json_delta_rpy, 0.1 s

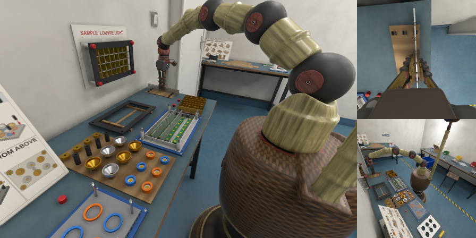R 762 -356 43, 0 0 -100, 13 -99 0, 13. Base. Camera 149 530 412, 41 -76 -50, -86 -50 7

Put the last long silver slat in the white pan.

{"arm": {"grip": 0.00}}
